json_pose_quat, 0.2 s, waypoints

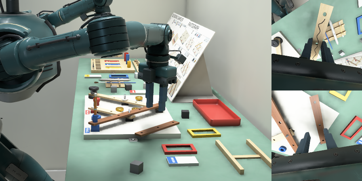R 451 -135 72, -1 0 -100, 65 -76 -1, 38. L 310 412 140, 0 0 -100, 64 77 0, 25. Base. Camera 260 -1401 442, 10 96 -25, 100 -10 2
{"right": {"position": [0.451, -0.135, 0.072], "rotation": [0.002, -0.939, -0.344, 0.003], "gripper": 0.038}, "left": {"position": [0.310, 0.412, 0.140], "rotation": [0.000, 0.338, 0.941, 0.001], "gripper": 0.025}, "base": [0.000, 0.000, 0.000]}

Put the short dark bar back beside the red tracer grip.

{"right": {"position": [0.459, -0.143, 0.072], "rotation": [-0.001, -0.940, -0.342, 0.003]}, "left": {"position": [0.310, 0.412, 0.139], "rotation": [0.001, 0.343, 0.939, 0.000], "gripper": 0.020}}
